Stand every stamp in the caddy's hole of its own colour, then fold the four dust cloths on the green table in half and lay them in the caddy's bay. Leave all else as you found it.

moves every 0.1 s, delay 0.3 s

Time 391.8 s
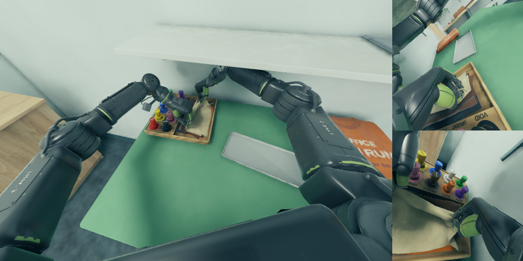C550 R505610395504600497415505553000t522543622i525555627m504535618r490543556l478542551e568559324 L486611354517599497402517514000t520458621i525445624m505459622r490457556l478458551e420568296 E488550

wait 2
R499499499
R497499499501499500500 L499499499
R495498500502498501500 L499499499501499501500
R493498501502498502500 L498499499501499502500
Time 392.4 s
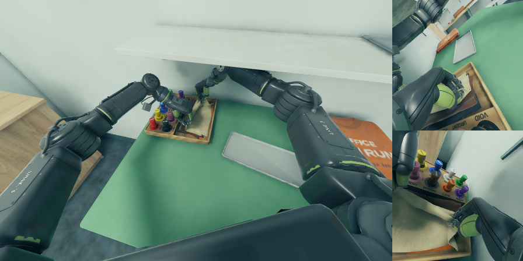C550 R506610395504600497416505553000t522543622i525555627m504535618r490543556l478542551e568559324 L486610354517599497402517514000t520458621i525445624m505459622r490457556l478458551e420568296 E488550

R492499501502498503500 L498499499500499503500
R492499501502498503500 L498500498500499503500
R492498501502497503500 L498500498501498503500
R491498500502497504500 L498500499501498503500
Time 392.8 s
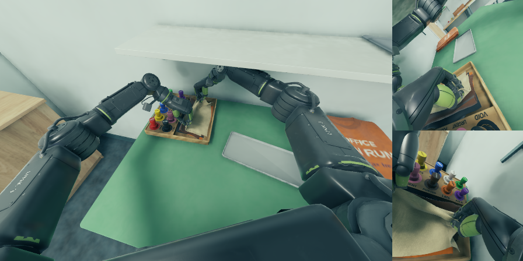C550 R503610396501600500414501551000t522543622i525555627m504535618r490543556l478542551e567560324 L485611354514599498402514513000t520458621i525445624m505459622r490457556l478458551e419567296 E488550

R491499500502498503500 L498499499500498502500
R492500500502498502500 L499499499500499502500
R494499500501498502500 L498499499
R497498499501499502500 L499499498500499501500
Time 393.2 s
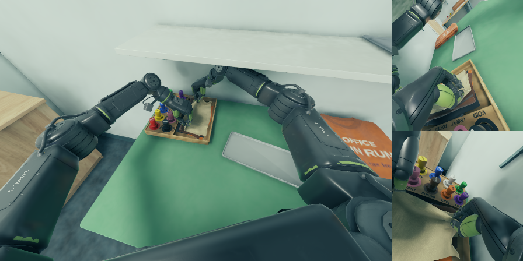C550 R499610397496600502412496547000t522543622i525555627m504535618r490543556l478542551e565561324 L485611354510599499401510510000t520458621i525445624m505459622r490457556l478458551e419566296 E488550

hold
hold
L499499499
R499499499
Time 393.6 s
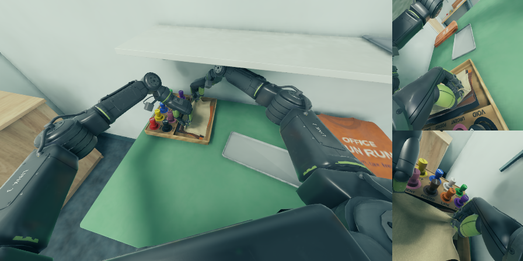C550 R498611397494600503411493546000t522543622i525555627m504535618r490543556l478542551e565562324 L485611354509600499401509509000t520458621i525445624m505459622r490457556l478458551e418566296 E488550

hold
hold
R498498499m500496498 Lt499476488i496515493m498511492
R497498499t496520490i495484493m501505502r500499502l500499501 Lt498484493i497508496m500503496r500501502l500501501
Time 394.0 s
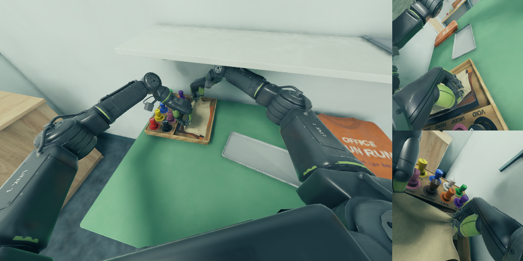C550 R497611398494600503411493546000t522543622i525555627m504535618r490543556l478542551e565562324 L484611354509600499401509509000t520458621i525445624m505459622r490457556l478458551e418566296 E488550

R496498499t494499499i499502499m502521506r500499504l501499502 Lt496502500i498496499m501486501r500501503l500501503
R496499499t493484502i500511499m502532508r500497507l501498507 Lt495515503i499489501m501474504r500502508l501503506
R496499499t492480503i500513499m501531508r500498507l500499505 Lt495519504i500488501m502479503r500501505l501502507
R496499499t493481502i500511498m500522503 Lt497515503m502485502
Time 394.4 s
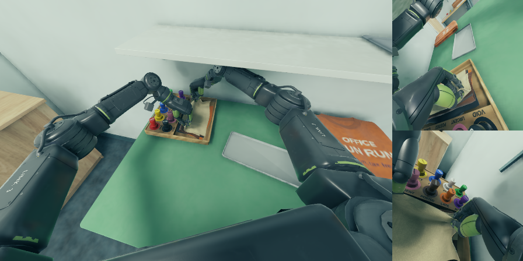C550 R497611398494600503411493546000t522544622i524557627m505538618r490542558l478541552e564562324 L484611354509600499401509509000t520457621i524442624m504455622r490458558l478459552e418566296 E488550

R496498500t498493500i500504499m500506500l500500502 Lt499506501i500497501m501495500r500500502
R497498500t500499500m500500499r500500502 Lt500501500
Rm500497500 Li500501500r500500502
Rt501501500i500499500 Lr500500502
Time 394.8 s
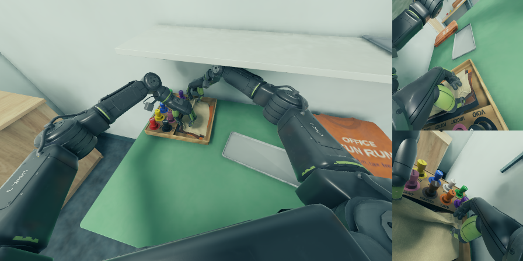C550 R495611398494600503411493546032t514524624i524569625m506571625r490540565l478540558e562562324 L484611354509600499401509509029t515475625i524431625m507432626r490459563l479461559e418566296 E488550

Rl501499501
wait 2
R500496498501500501500 L500497499
R501493498502500503500 L500494499500500499500
R502490497503500505500 L500491498500500498500
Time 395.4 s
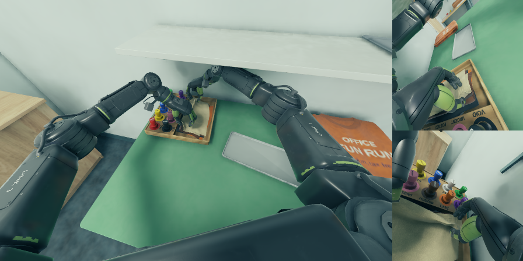C550 R495611398494600503411493546028t515525624i524568625m506568625r490540566l479539560e561562324 L484611354509600499401509509028t515475624i524432625m507432625r490460566l479461559e418566296 E488550

R503488497503501507500 L500489498500500497500
R502488497503501507500 L501489498
R502489498503501506500 L501490499500500498500
R501491498503500505500 L500492499500500498500
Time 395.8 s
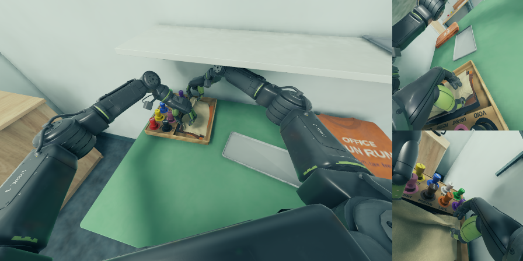C550 R495607398487599507412485546028t515525624i524568625m506568625r490540566l479539560e567563323 L485608354511599499401511509028t515475624i524432625m507432625r490459566l479461559e418566296 E488550

R501493498502500504500 L500494499
hold
hold
hold
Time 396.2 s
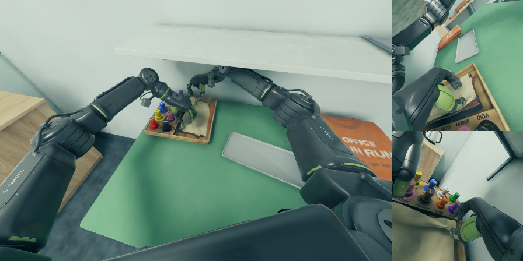C550 R496604398479597511414476546028t515525624i524568625m506568625r490540566l479539560e571564322 L485605354513599499401513509028t515475624i524432625m507432625r490459566l479461559e417565296 E488550

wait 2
R501498498t500504500i500496500m500495500
R503498498
R506499498501500500500t500504500i500496500m500495500
R508500497t500504500i500496500m500495500
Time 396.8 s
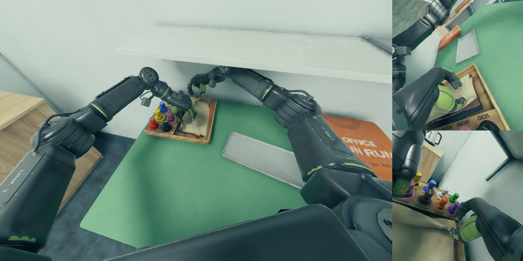C550 R496604398479597511414476546028t515525624i524568625m506568625r490540566l479539560e572565322 L485605354513599499401513509028t515475624i524432625m507432625r490459566l479461559e417565296 E488550

R509500497501500501500t500504500i500496500m500495500
R509500496t500504500i500496500m500495500
R510501497t500504500i500496500m500495500
R509502497500500501500t500504500i500496500m500495500
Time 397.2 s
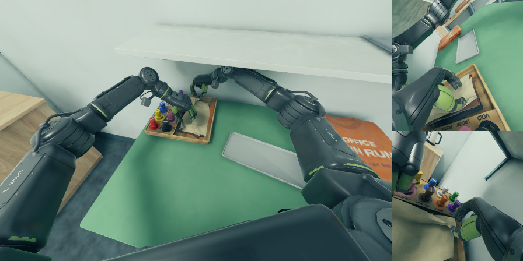C550 R499604397478597512414475545014t515531624i524562625m506560626r490540566l479539560e575565321 L485605354513599499401513509028t515475624i524432625m507432625r490459566l479461559e417565296 E488550

R508503497t500504500i500496500m500494500
R507503497t500504500i500495500m500495500
R506503497t500504500i500495500
R506504498t500504500i500495500
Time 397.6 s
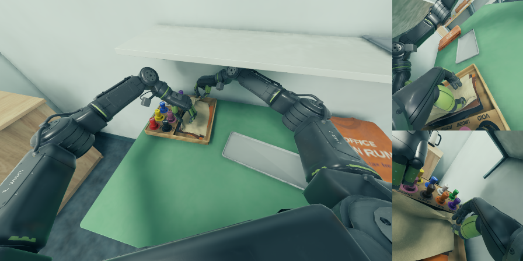C550 R503605397477597512415474546004t515536624i524557625m506554626r490540566l479539560e579567319 L485605354513599499401513509028t515475624i524432625m507432625r490459566l479461559e417565296 E488550

R505505498501500500500t500504500
R503505498t500504498i499498499m500498498r500501499
R501505498t501516494i498492497m499492496r500501498l500501498
R499504499500500501500t502520492i497490496m499491495r500500497l501500497
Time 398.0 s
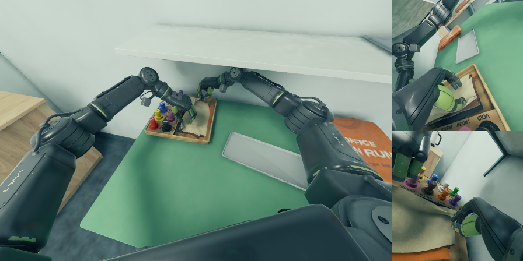C550 R506608396477596513415473545000t515540625i524551626m506551626r490540566l479539560e581568318 L485605354513599499401513509028t515475624i524432625m507432625r490459566l479461559e417565296 E488550

R498504499t501510497i499495498m500496498r500500497l501500497e498500501
R497504499500500500500t500501500i499499500m500499500r500500497l501500497
R496502500r500500497
R494502500t500502499i499498499r500500497l500500498
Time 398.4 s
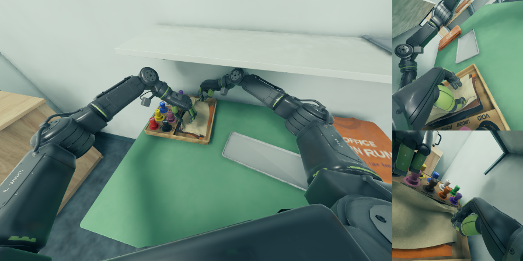C550 R506610396476596513415473545000t515544624i524550625m506549625r490540563l479539557e581569318 L485605354513599499401513509028t515475624i524432625m507432625r490459566l479461559e417565296 E488550

R493502500m500499499r500501498l499501499
R492501500500500499500m500499499
R490500500r499501500
R490498501m500496499
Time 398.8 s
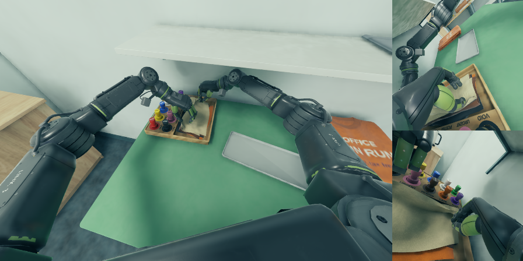C550 R505611397476596513415473545000t515542624i524550625m506550625r490540560l479539554e579569318 L485605354513599499401513509028t515475624i524432625m507432625r490459566l479461559e417565296 E488550

R490497501t502516494i498492497m499490496r500500501l501500501
R489496501500500499500t503529486i496486494m498484492r500501500l501500500
R490496501t505534481i495483492m498482489r500501498l500501498
R491495500i495483491
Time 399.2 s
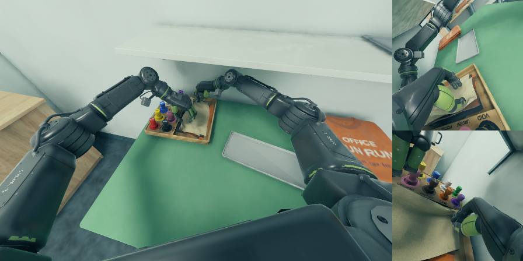C550 R500612397477596513415474545000t515542624i524550625m506548625r490541560l478540554e575569320 L485605354513599499401513509028t515475624i524432625m507432625r490459566l479461559e417565296 E488550

R491495500i495482491r500501497l500501498
R492494500t504531482l500500498
R493493500i495482491r500501498
R493492500l500500499
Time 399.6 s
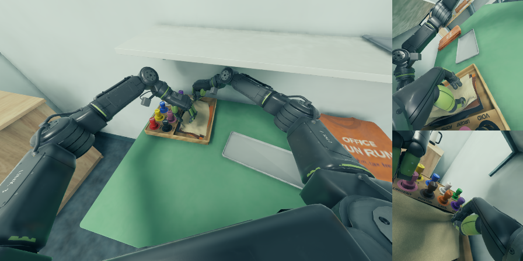C550 R496610398478597512415474545000t516546623i523550625m506546624r490542558l478541552e572568321 L485605354513599499401513509028t515475624i524432625m507432625r490459566l479461559e417565296 E488550

R493492499
R494492499
R496491499500500501500
R498490499
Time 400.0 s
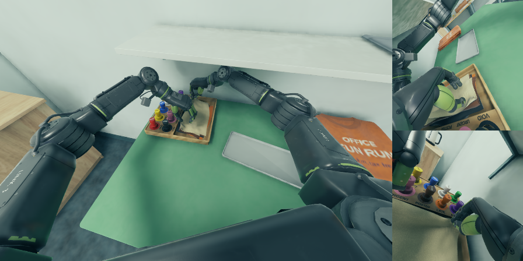C550 R494608399478597512415474545000t516546623i524550625m506546624r490543556l478541551e570567322 L485605354513599499401513509028t515475624i524432625m507432625r490459566l479461559e417565296 E488550

R498490498501500501500
R499491498t501512495i498492497m499497497
R499493499t500508496i499495498m499499498r500501498l500501499
R500495499500500501500t500506497i499495498m499500499l500501498
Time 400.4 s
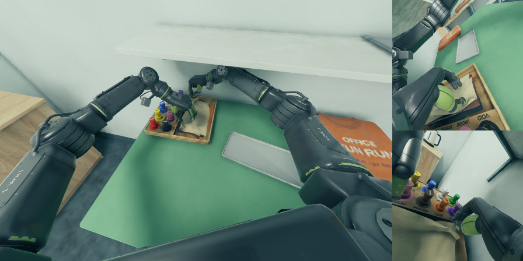C550 R492604399477596513415473545000t516546623i524550625m506546624r490543556l478542551e570566322 L485605354513599499401513509028t515475624i524432625m507432625r490459566l479461559e417565296 E488550

R499497498t500508496m500498498r500501498
R500498498t499500500i499499500m500502501r499501498l500501498
Rt499499500r499500501l501499501
Rt499499500r500499503l501498503
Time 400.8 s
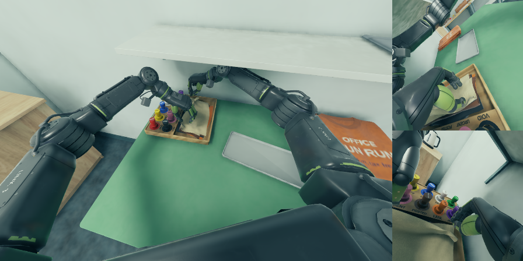C550 R492603399475596513415472545000t516546622i525550625m505548624r490544554l478543549e570565322 L485605354513599499401513509028t515475624i524432625m507432625r490459566l479461559e417565296 E488550

Rr500498505l501498505
R502499499500498500500
R505499498500497500500r500499503
R508499497l501500501
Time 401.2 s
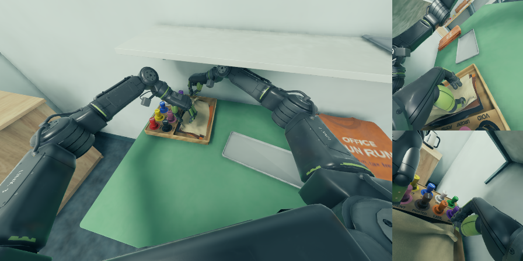C550 R492603399475596513415472545000t515544623i525551626m505549625r490542557l478541552e570565322 L485605354513599499401513509028t515475624i524432625m507432625r490459566l479461559e417565296 E488550

R511499497l501500501
R512500498t499500499
R511500497
R511500497500499499500
